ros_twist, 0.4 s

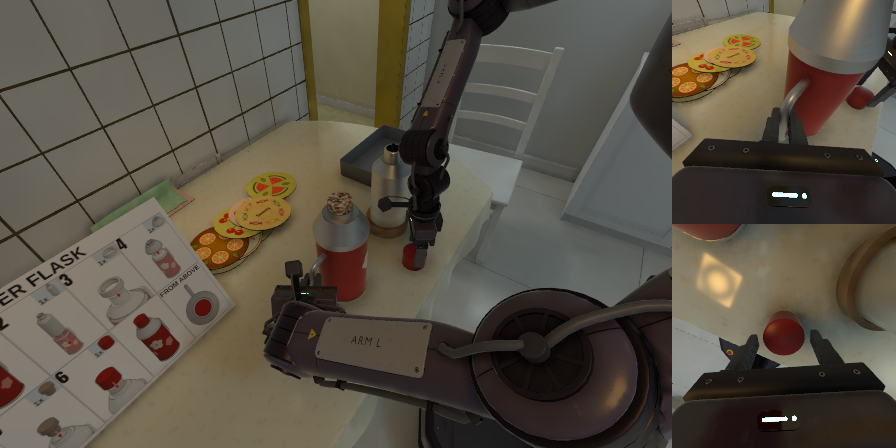R 361 -174 47, 0 0 -100, 17 -98 0, 75. L 570 17 127, 13 -87 -47, -99 -14 0, 11. Base. Camera 415 413 689, 17 -70 -70, -98 -20 -4

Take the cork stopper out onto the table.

right_twist: {linear: {x: 0.029, y: 0.018, z: 0.206}, angular: {x: 0.06, y: -0.20, z: 0.07}}
right_gripper: {position: 0.075}
left_twist: {linear: {x: 0.000, y: 0.000, z: 0.000}, angular: {x: 0.00, y: 0.00, z: 0.00}}
left_gripper: {position: 0.000}
cmd_vel: {linear: {x: 0.000, y: 0.000}, angular: {z: 0.000}}
